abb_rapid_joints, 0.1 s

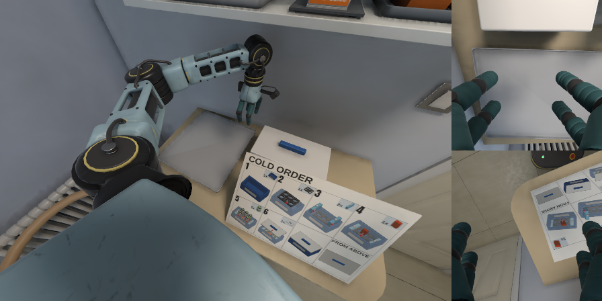R joints 116 68 -81 120 116 -113 -32, 353 -259 388, 0 0 -100, 0 100 0, 112, tips 19 -66 131, 19 66 131, -19 66 131, -19 -66 131. L joints 82 62 -73 95 -93 99 -131, 495 329 234, 1 0 -100, -96 -30 0, 59, tips 19 38 131, 19 -38 131, -19 -38 131, -19 37 131. Torso joints 782. Base. Head 46 53. Camera 105 53 624, 42 43 -80, 72 -70 0
T_ROB_R: MoveAbsJ [115.9,68.2,-81.0,120.2,116.5,-112.7,-31.8], vmax, fine, tool0;
T_ROB_R: g_MoveTo 111.7;
T_ROB_R: Set_thumb [18.6,-65.9,131.2];
T_ROB_R: Set_index [18.6,65.7,131.2];
T_ROB_R: Set_middle [-18.6,65.7,131.2];
T_ROB_R: Set_ring [-18.6,-65.7,131.2];
T_ROB_L: MoveAbsJ [81.6,62.1,-73.2,95.1,-93.2,99.2,-130.6], vmax, fine, tool0;
T_ROB_L: g_MoveTo 59.0;
T_ROB_L: Set_thumb [19.2,37.5,130.7];
T_ROB_L: Set_index [18.6,-37.6,130.8];
T_ROB_L: Set_middle [-18.6,-37.6,131.0];
T_ROB_L: Set_ring [-18.6,37.4,131.2];
Set_torso [782.3];
Set_base [0.0,0.0,0.0];
Set_head [45.9,52.9];

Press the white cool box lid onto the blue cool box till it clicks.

Stop;
